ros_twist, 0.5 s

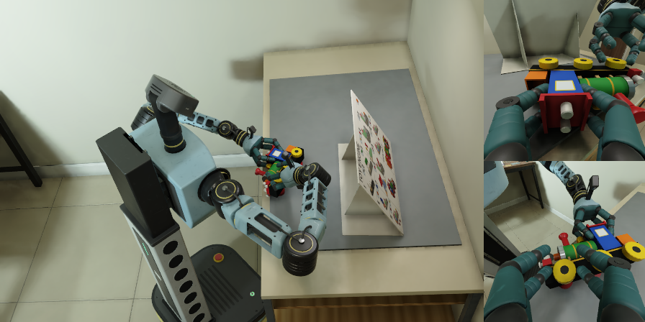R 322 -140 884, -7 83 -55, 100 9 0, 36, tips 19 -27 131, 19 25 130, -19 27 131, -19 -27 131. L 402 -35 825, 27 -95 -19, -96 -28 3, 38, tips 19 27 131, 19 -27 130, -19 -27 131, -19 27 131. Base. Camera -373 -1099 2213, 35 59 -72, 78 -61 -13

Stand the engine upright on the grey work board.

right_twist: {linear: {x: 0.000, y: 0.001, z: 0.016}, angular: {x: 0.00, y: 0.00, z: 0.00}}
right_gripper: {position: 0.030}
right_thumb: {thumb_x: 0.000, thumb_y: 0.018, thumb_z: 0.000}
right_index: {index_x: 0.000, index_y: -0.019, index_z: 0.000}
right_middle: {middle_x: 0.000, middle_y: -0.018, middle_z: 0.000}
right_ring: {ring_x: 0.000, ring_y: 0.017, ring_z: 0.000}
left_twist: {linear: {x: 0.000, y: 0.000, z: 0.000}, angular: {x: 0.00, y: 0.00, z: 0.00}}
left_gripper: {position: 0.023}
left_thumb: {thumb_x: 0.000, thumb_y: 0.000, thumb_z: 0.000}
left_index: {index_x: 0.000, index_y: 0.000, index_z: 0.000}
left_middle: {middle_x: 0.000, middle_y: 0.000, middle_z: 0.000}
left_ring: {ring_x: 0.000, ring_y: 0.000, ring_z: 0.000}
cmd_vel: {linear: {x: 0.000, y: 0.000}, angular: {z: 0.000}}
